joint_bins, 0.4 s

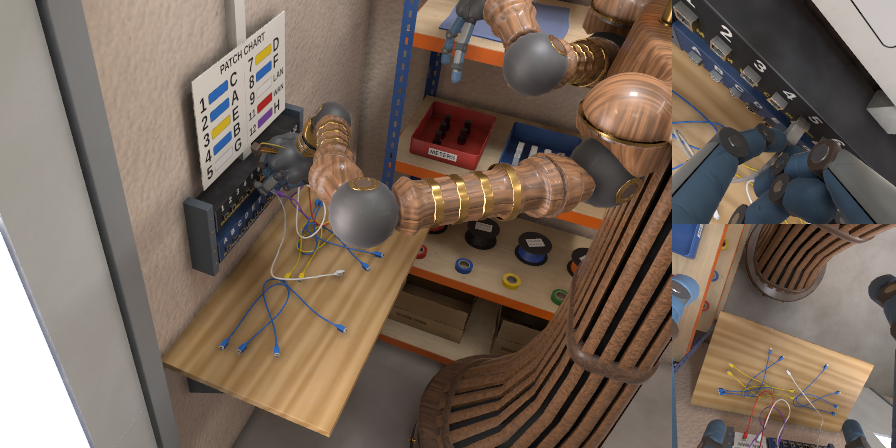R joints -72 104 57 136 -132 -113 -138, 355 -166 592, -19 15 -97, 43 90 5, 195, tips 0 -110 179, 109 0 179, 0 109 179, -109 0 179. L joints 43 92 -102 112 -129 66 77, 780 147 320, 57 -3 -82, 82 -5 58, 0, tips 0 -21 146, 10 1 178, 0 24 104, -11 0 179. Torso joints 481. Base. Camera 265 1226 1254, 22 -72 -66, -94 -34 5

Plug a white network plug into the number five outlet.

127 128 127 129 128 128 128 255 128 128 128 128 128 128 128 128 128 128 128 128 128 128 128 129 128 128 129 0 128 128 129 145 130 134 128 128 128 111 130 134 128 128 128 128
